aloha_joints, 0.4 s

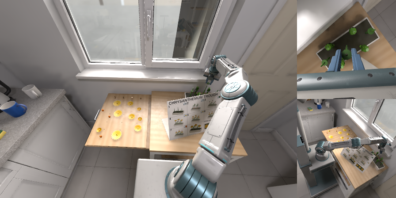R joints 40 61 45 48 -48 67 29, 740 -311 234, 24 -18 -96, -57 -82 1, 23. Torso joints 535. Base. Head 3 46. Camera 5 154 768, 70 3 -72, 5 -100 0
[0.699, 1.064, 0.791, 0.843, -0.833, 1.173, 0.507, 0.21, 0.535, 0.000, 0.000, 0.000, 0.049, 0.798]

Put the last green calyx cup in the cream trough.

[0.713, 1.080, 0.825, 0.859, -0.875, 1.164, 0.526, 0.00, 0.536, 0.000, 0.000, 0.000, 0.050, 0.798]
